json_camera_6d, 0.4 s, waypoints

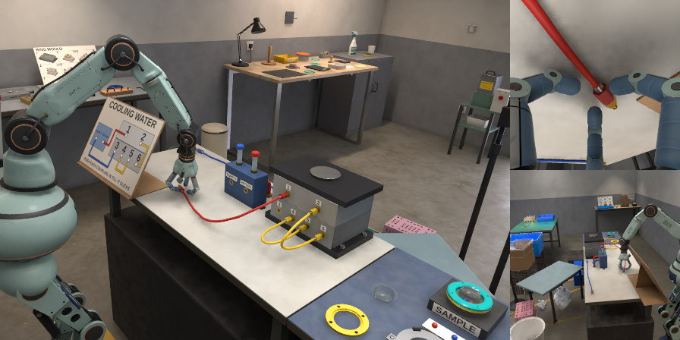R -274 76 1637, -17 79 58, -79 -46 40, 36, tips 0 -26 133, 23 13 132, -23 13 132. Base. Camera 1612, 7 -91 -40
{"arm": {"position": [-0.274, 0.076, 1.637], "rotation": [-0.585, 0.395, -0.708, -0.793, -0.463, 0.397], "gripper": 0.036, "thumb": [0.000, -0.026, 0.133], "index": [0.023, 0.013, 0.132], "middle": [-0.023, 0.013, 0.132]}, "base": [0.000, 0.000, 0.000]}

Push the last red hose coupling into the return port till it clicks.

{"arm": {"position": [-0.275, 0.084, 1.639], "rotation": [-0.586, 0.395, -0.707, -0.793, -0.462, 0.398], "gripper": 0.036, "thumb": [0.000, -0.026, 0.133], "index": [0.023, 0.013, 0.133], "middle": [-0.023, 0.013, 0.132]}, "base": [0.000, 0.000, 0.000]}
